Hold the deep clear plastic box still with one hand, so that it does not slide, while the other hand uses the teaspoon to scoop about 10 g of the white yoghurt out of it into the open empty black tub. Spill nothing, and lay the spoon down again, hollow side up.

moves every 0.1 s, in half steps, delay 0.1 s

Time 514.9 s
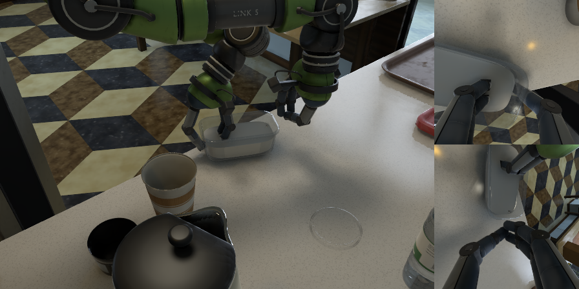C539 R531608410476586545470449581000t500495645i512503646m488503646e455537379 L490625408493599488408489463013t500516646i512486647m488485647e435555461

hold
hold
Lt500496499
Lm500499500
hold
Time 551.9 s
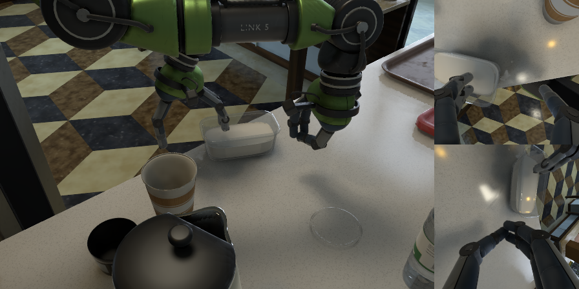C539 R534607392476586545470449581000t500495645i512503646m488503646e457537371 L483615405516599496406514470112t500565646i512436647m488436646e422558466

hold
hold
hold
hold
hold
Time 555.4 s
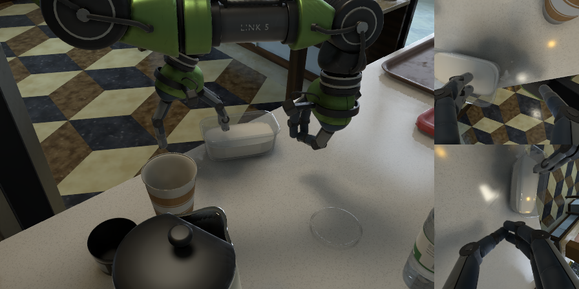C539 R534607392476586545470449581000t500495645i512503646m488503646e457537371 L483615405516599496406514470112t500565646i512436647m488436646e422558466

hold
hold
hold
hold
hold
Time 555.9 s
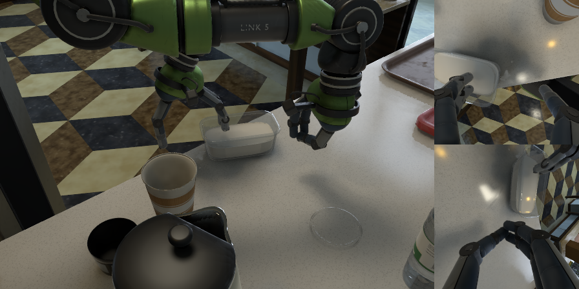C539 R534607392476586545470449581000t500495645i512503646m488503646e457537371 L483615405516599496406514470112t500565646i512436647m488436646e422558466

hold
hold
hold
hold
hold
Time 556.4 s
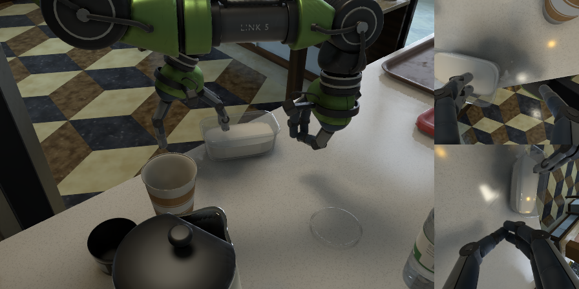C539 R534607392476586545470449581000t500495645i512503646m488503646e457537371 L483615405516599496406514470112t500565646i512436647m488436646e422558466

hold
hold
hold
hold
hold
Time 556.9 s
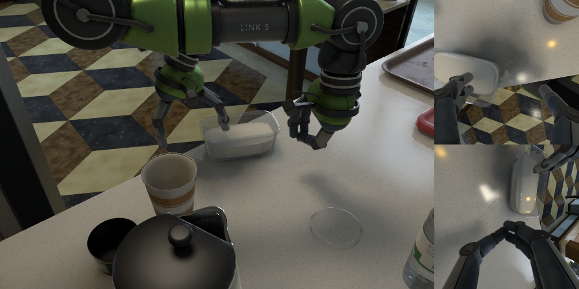C539 R534607392476586545470449581000t500495645i512503646m488503646e457537371 L483615405516599496406514470112t500565646i512436647m488436646e422558466

hold
hold
hold
hold
hold
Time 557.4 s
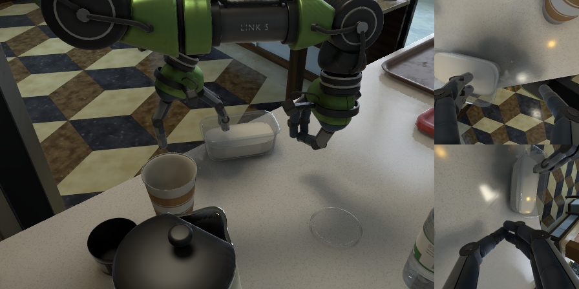C539 R534607392476586545470449581000t500495645i512503646m488503646e457537371 L483615405516599496406514470112t500565646i512436647m488436646e422558466

hold
hold
hold
hold
hold
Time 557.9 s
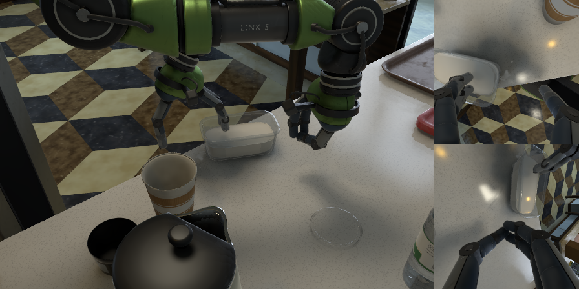C539 R534607392476586545470449581000t500495645i512503646m488503646e457537371 L483615405516599496406514470112t500565646i512436647m488436646e422558466

hold
hold
hold
hold
hold
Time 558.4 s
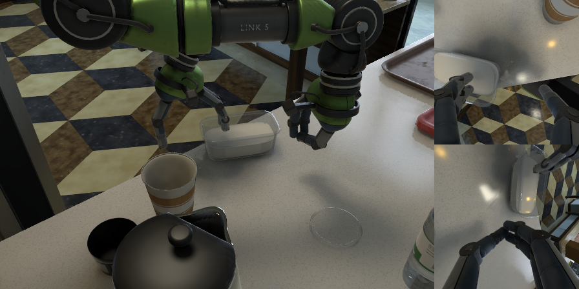C539 R534607392476586545470449581000t500495645i512503646m488503646e457537371 L483615405516599496406514470112t500565646i512436647m488436646e422558466

Lt500501500i500499500m500499500
Lt500508498i500491498m500492498
Lt500522492i500478492m500478493
Lt500530486i500468485m500470487
Lt500529483i500470483m500470484
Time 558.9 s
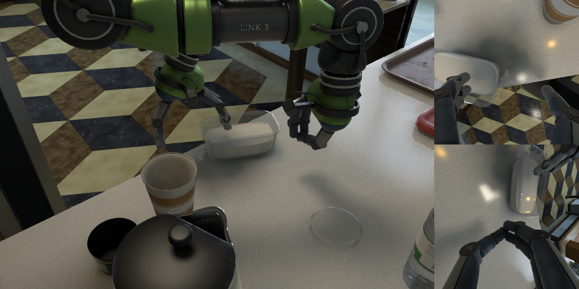C539 R534607392476586545470449581000t500495645i512503646m488503646e457537371 L483615405516599496406514470126t500573644i512428645m488428645e422558466

Lt500519487
hold
Lm500496497
hold
hold
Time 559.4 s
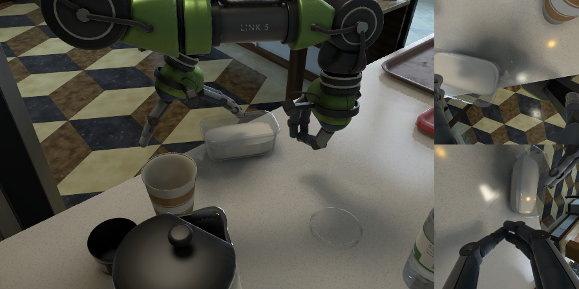C539 R534607392476586545470449581000t500495645i512503646m488503646e457537371 L483615405516599496406514470126t500601628i512400630m488398629e422558466

hold
hold
hold
hold
hold
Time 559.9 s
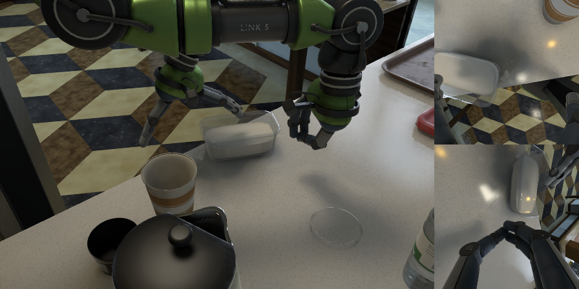C539 R534607392476586545470449581000t500495645i512503646m488503646e457537371 L483615405516599496406514470126t500601628i512400630m488397629e422558466

hold
hold
hold
hold
hold
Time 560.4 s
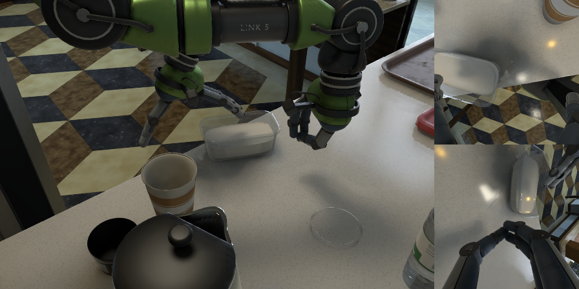C539 R534607392476586545470449581000t500495645i512503646m488503646e457537371 L483615405516599496406514470126t500601628i512400630m488397629e422558466

hold
hold
hold
hold
hold
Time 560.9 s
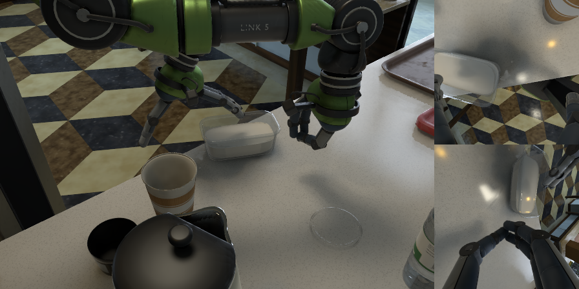C539 R534607392476586545470449581000t500495645i512503646m488503646e457537371 L483615405516599496406514470126t500601628i512400630m488397629e422558466

hold
hold
hold
hold
hold
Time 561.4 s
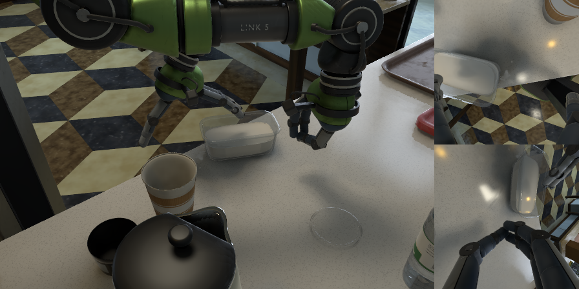C539 R534607392476586545470449581000t500495645i512503646m488503646e457537371 L483615405516599496406514470126t500601628i512400630m488397629e422558466

hold
hold
hold
hold
hold
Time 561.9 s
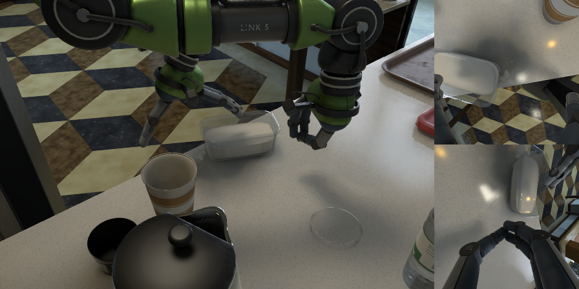C539 R534607392476586545470449581000t500495645i512503646m488503646e457537371 L483615405516599496406514470126t500601628i512400630m488397629e422558466

L525484512503500495500
L555468525505500489500
R498498499 L575456532505498485500
L579456534505498485500
L575464532505498485500
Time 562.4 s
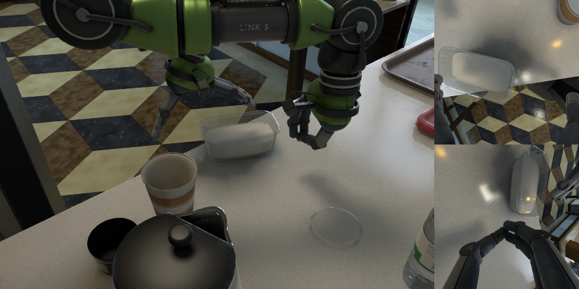C539 R534607391476586545470449581000t500495645i512503646m488503646e457537371 L491611408521598498407520470126t500601628i512400630m488397629e425557465

L573472533505500485500
L569482532504500487500
L565490532503500488500
L557504528
L547516523501500498500
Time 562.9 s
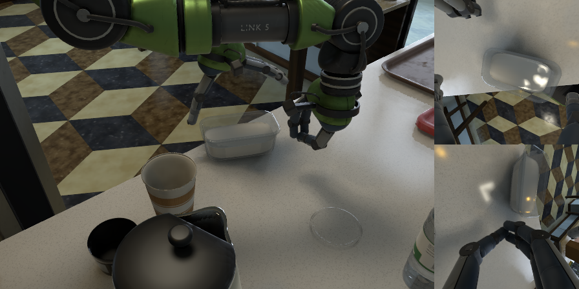C539 R534607391476586545470449581000t500495645i512503646m488503646e457537371 L508605415531595501409530470126t500601628i512400630m488397629e431556463

L533530514499500506500
L518544509498498513500
L509554504498500517500
L504554502499500520500
L500536500
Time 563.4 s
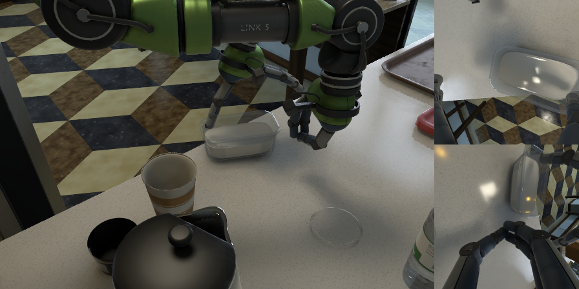C539 R534607391476586545470449581000t500495645i512503646m488503646e457537371 L515613419526597501408525470126t500601628i512400630m488397629e439554461

hold
hold
hold
hold
hold
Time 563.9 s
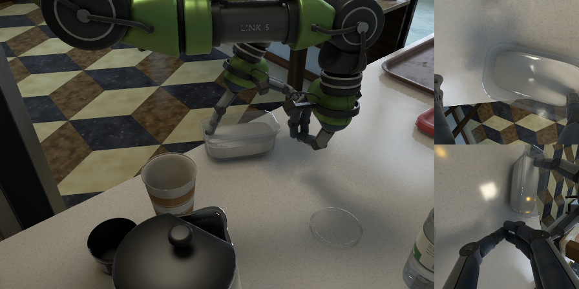C539 R534607391476586545470449581000t500495645i512503646m488503646e456537371 L515618419520598501407520470126t500601628i512400630m488397629e442553460

hold
hold
hold
hold
hold
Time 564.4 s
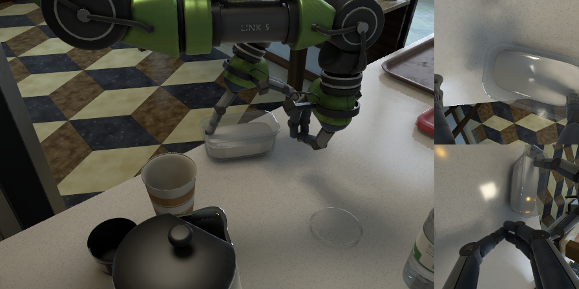C539 R534607391476586545470449581000t500495645i512503646m488503646e457537371 L515618419520598501407520470126t500601628i512400630m488397629e442553460

hold
hold
hold
hold
L500514500500500504500
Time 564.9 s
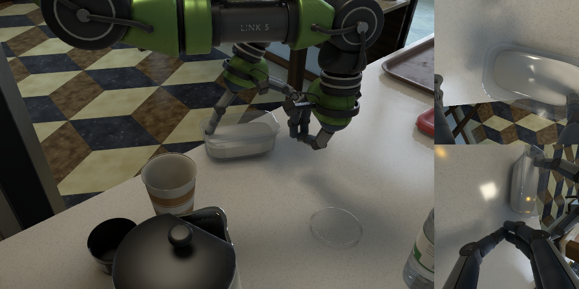C539 R534607391476586545470449581000t500495645i512503646m488503646e456537371 L515618419520598501407520470126t500601628i512400630m488397629e442553460

L498528499499500506500
L497536501500500509500
L497536501499500506500
L497524501500500504500
hold
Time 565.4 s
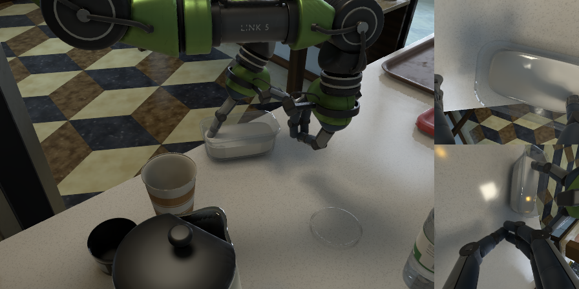C539 R534607391476586545470449581000t500495645i512503646m488503646e457537371 L515624419516599501406515470126t500601628i512400630m488397629e445552459

Lt500503498
R496498500 Lt500503497
Lt500503497
hold
Lt500502498
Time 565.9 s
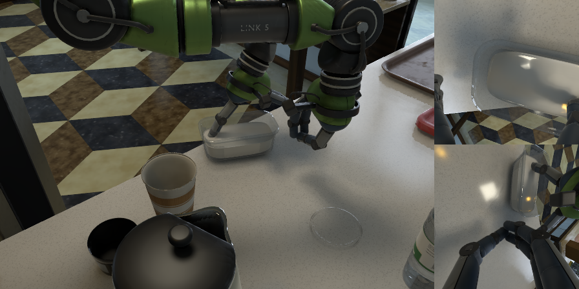C539 R534607391476586545470449581000t500495645i512503646m488503646e456537371 L515625419515599501406514470126t500602628i512400630m488397629e445551459

Lt500502498
Lt500502499
L500500500
Lt500501499
L497502501
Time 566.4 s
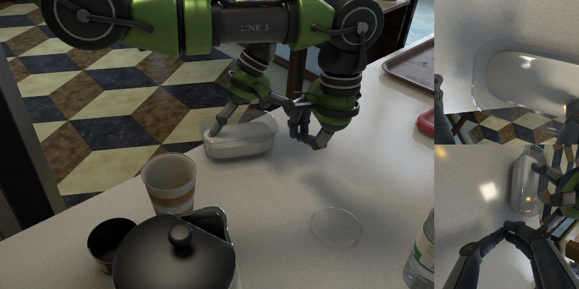C539 R534607391476586545470449581000t500495645i512503646m488503646e456537371 L515625419515599501406514470126t500603628i512400630m488397629e446551459

L497502501
L497504501
hold
L497502501
hold
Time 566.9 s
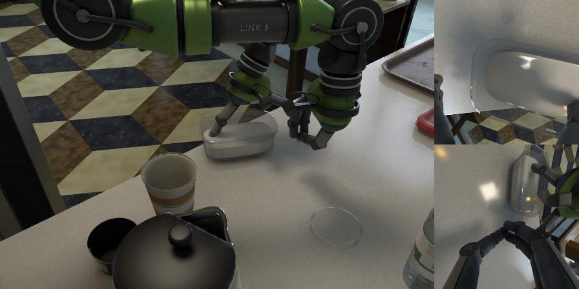C539 R534607391476586545470449581000t500495645i512503646m488503646e456537371 L515626419515599501406514470126t500602627i512400630m488397629e446551458

L497502501
hold
Lt500501499
hold
hold
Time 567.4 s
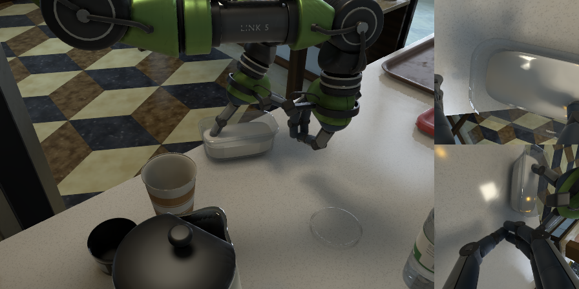C539 R534607391476586545470449581000t500495645i512503646m488503646e456537371 L515627419515599501406514470126t500602627i512400630m488397629e446551458

Lt500502499
L498500499
hold
Lt500501499
hold
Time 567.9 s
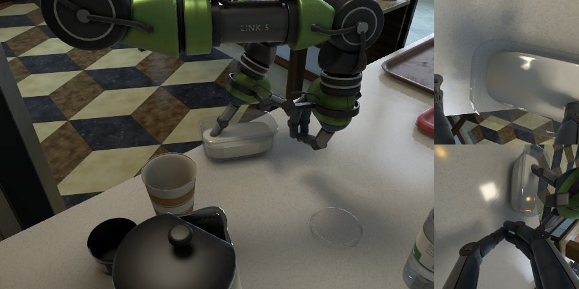C539 R534607391476586545470449581000t500495645i512503646m488503646e456537371 L515627419515599501406514470126t500604627i512400630m488397629e446551458

L496500500
Lt500500499
hold
hold
hold
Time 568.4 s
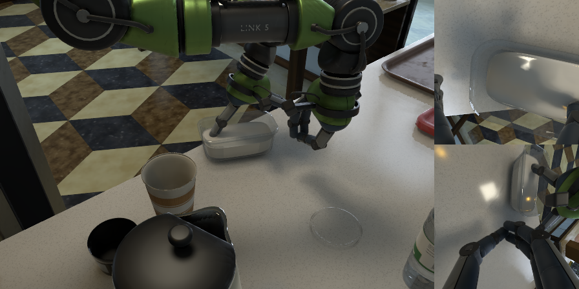C539 R534607391476586545470449581000t500495645i512503646m488503646e456537371 L515627419515599501406514470126t500603627i512400630m488397629e446551458

L500500500
Lt500502497
Lt500503497
hold
Lt500505495
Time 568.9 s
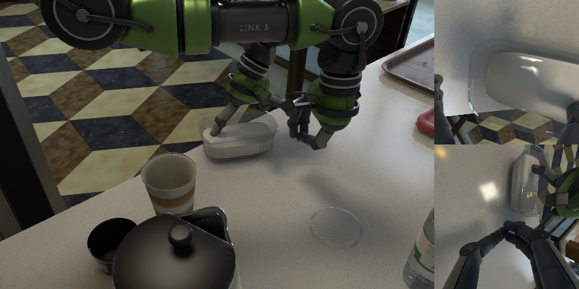C539 R534607391476586545470449581000t500495645i512503646m488503646e456537371 L515627419514599501406514470126t500600629i512400630m488397629e446551458

Lt500505495
L497500501t500505495
Lt500506494
L497502501
Lt500507494
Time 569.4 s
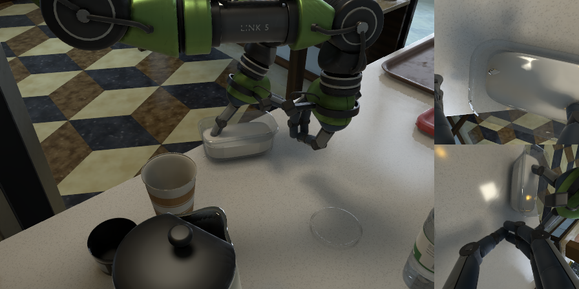C539 R534607391476586545470449581000t500495645i512503646m488503646e456537371 L515627419515599501406514470126t500601628i512400630m488397629e446551458

Lt500507493
Lt500506494
hold
L498500499
hold
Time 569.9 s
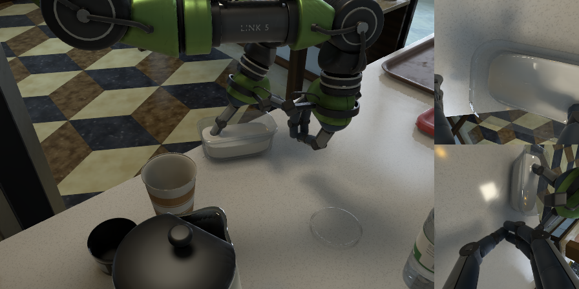C539 R534607391476586545470449581000t500495645i512503646m488503646e456537371 L515627419514599501406514470126t500604626i512400630m488397629e446551458

hold
hold
L497500501
L497502501
Lt500504496
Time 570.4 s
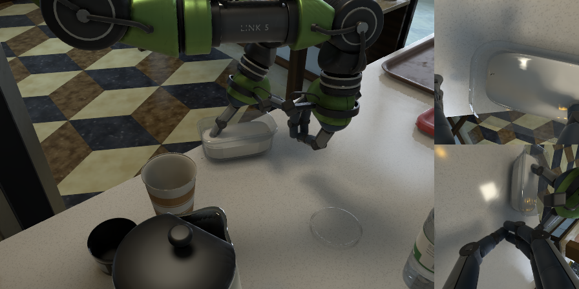C539 R534607391476586545470449581000t500495645i512503646m488503646e456537371 L515627418514599501406514470126t500603626i512400630m488397629e446551458

hold
hold
hold
hold
Lt500502497
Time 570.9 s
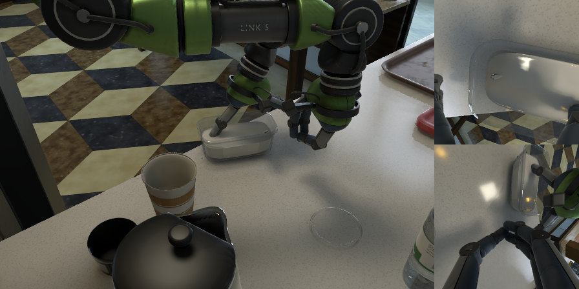C539 R534607391476586545470449581000t500495645i512503646m488503646e456537371 L515628419514599501406514470126t500604625i512400630m488397629e446551458

Lt500502498
L497502501
L500502500
hold
Lt500501498
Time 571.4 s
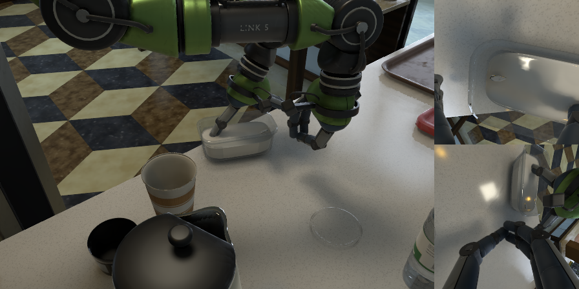C539 R534607391476586545470449581000t500495645i512503646m488503646e456537371 L515628419514599501406514470126t500605625i512400630m488397629e447551458

hold
Lt500500499
hold
hold
Lt500504496
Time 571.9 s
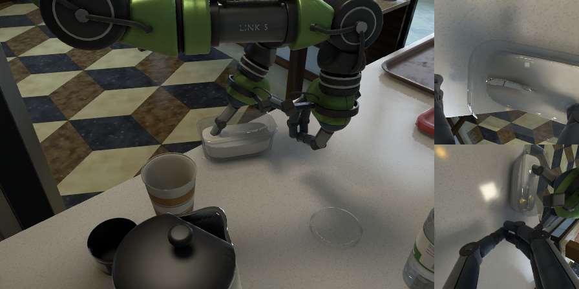C539 R534607391477586545470449581000t500495645i512503646m488503646e456537371 L515628418514599500405513470126t500601628i512400630m488397629e447551458

Lt500505495
L499500502
Lt500505495
hold
Lt500506494
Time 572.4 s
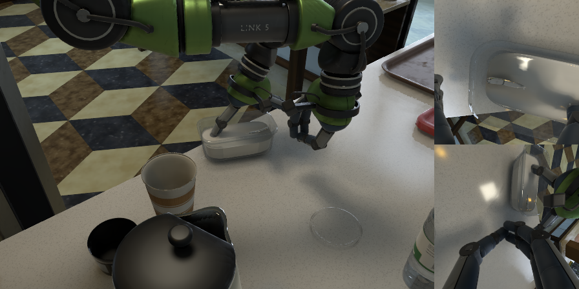C539 R534607391476586545470449581000t500495645i512503646m488503646e456537371 L515628419514599500405513470126t500602628i512400630m488397629e447551458

hold
hold
hold
L497502501
Lt500506494
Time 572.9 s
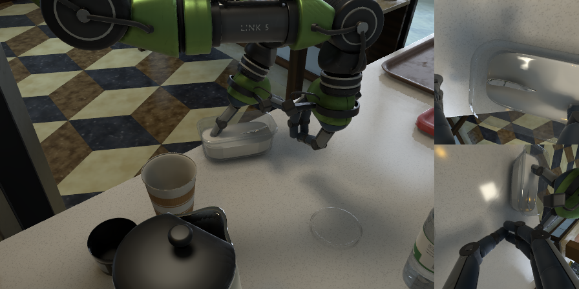C539 R534607391476586545470449581000t500495645i512503646m488503646e456537371 L515628419514599500406514470126t500602627i512400630m488397629e447551458

hold
hold
hold
Lt500504496
hold
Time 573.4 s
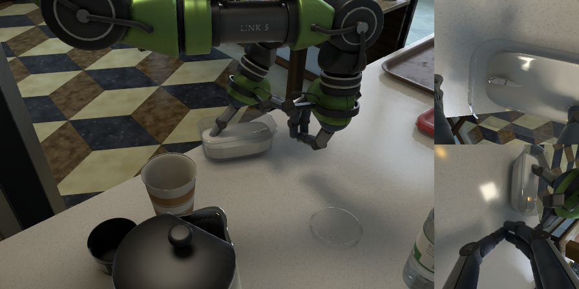C539 R534607391476586545470449581000t500495645i512503646m488503646e456537371 L515628419514599500406514470126t500604626i512400630m488397629e447551458

hold
Lt500502497
Lt500501498
Lt500501498
Lt500503497
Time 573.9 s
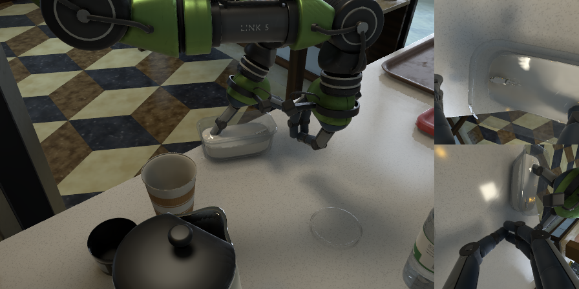C539 R534607391476586545470449581000t500495645i512503646m488503646e456537371 L515628419514599500406513470126t500603626i512400630m488397629e446551458

hold
hold
L500500500
hold
hold
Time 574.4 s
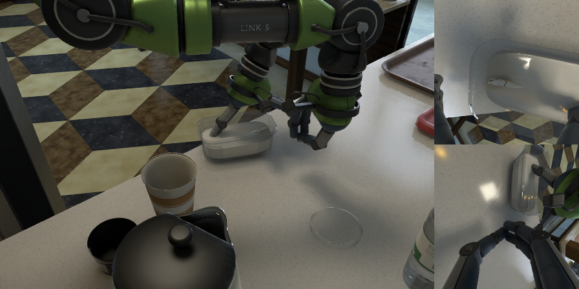C539 R534607391476586545470449581000t500495645i512503646m488503646e456537371 L515628419514599500406513470126t500604626i512400630m488397629e447551458

hold
hold
Lt500502498
hold
hold
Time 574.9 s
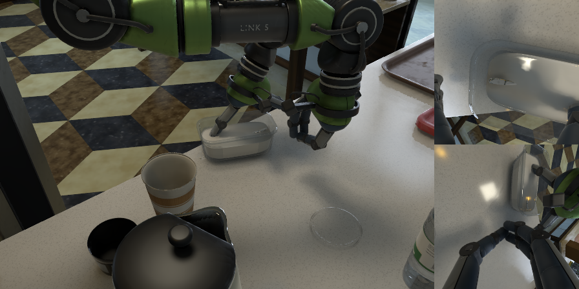C539 R534607391476586545470449581000t500495645i512503646m488503646e456537371 L515628419514599501406514470126t500604626i512400630m488397629e447551458

Lt500501498
Lt500501499
Lt500501499
hold
hold
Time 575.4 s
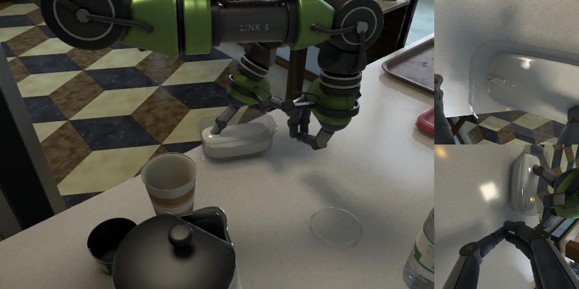C539 R534607391477586545470449581000t500495645i512503646m488503646e456537371 L515628419514599500406514470126t500604626i512400630m488397629e447551458

hold
Lt500500499
L497502501
Lt500500499
L499502502
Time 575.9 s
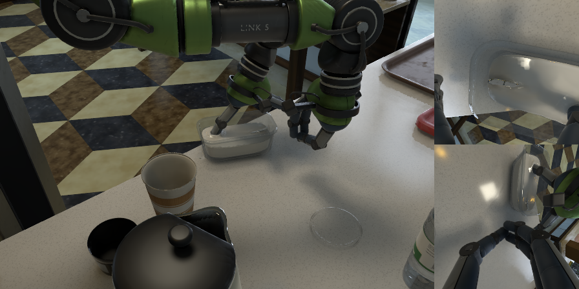C539 R534607391476586545470449581000t500495645i512503646m488503646e456537371 L515628419514599500406513470126t500602627i512400630m488397629e447551458

L500500500t500503497
hold
L500502500t500505496
hold
L497500501t500504496
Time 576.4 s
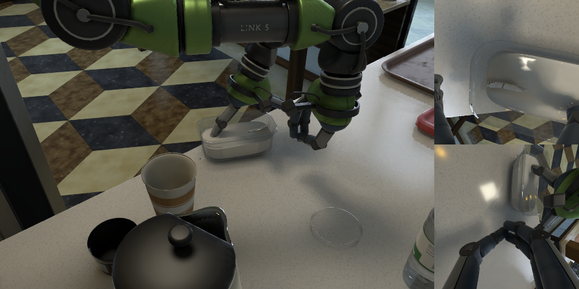C539 R534607391476586545470449581000t500495645i512503646m488503646e457537371 L515628419514599500405513470126t500602627i512400630m488397629e447551458

hold
L496500500t500500499
Lt500501499
hold
hold
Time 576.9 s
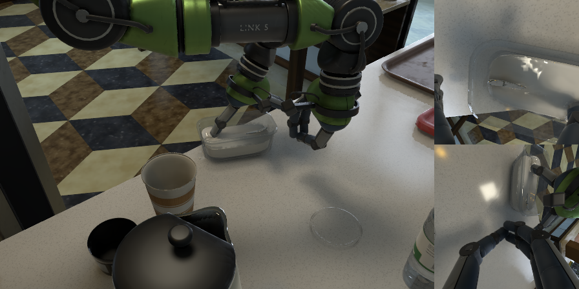C539 R534607391476586545470449581000t500495645i512503646m488503646e456537371 L515628419514599500406513470126t500603627i512400630m488397629e446551458

L500500500
hold
L498500499t500500499
hold
Lt500500499
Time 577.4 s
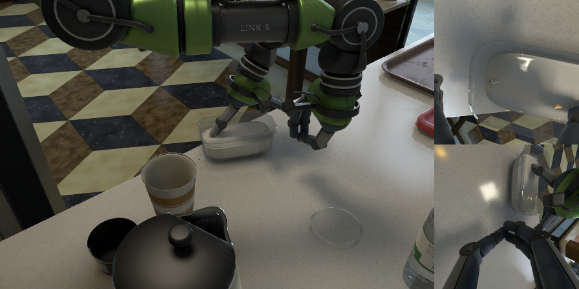C539 R534607391476586545470449581000t500495645i512503646m488503646e456537371 L515628419514599500406514470126t500604626i512400630m488397629e446551458

hold
L501502503t500503497
hold
Lt500504496
Lt500504496
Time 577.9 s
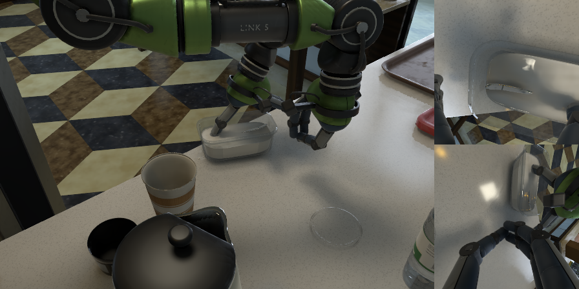C539 R534607391476586545470449581000t500495645i512503646m488503646e457537371 L515628419513599500405513470126t500601628i512400630m488397629e447551458

Lt500504496
hold
Lt500504496
L498500499t500504496
Lt500505496
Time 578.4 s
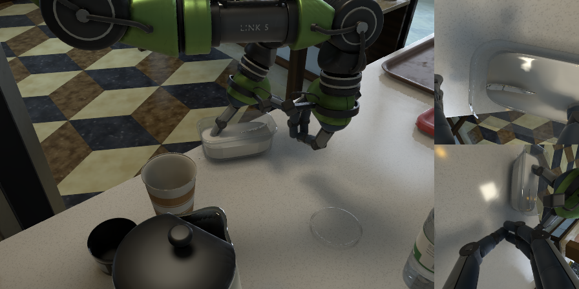C539 R534607391476586545470449581000t500495645i512503646m488503646e456537371 L515628419514599500406513470126t500602627i512400630m488397629e447551458

hold
L497500501
L497500501t500501499
Lt500500499
L497502501t500499500
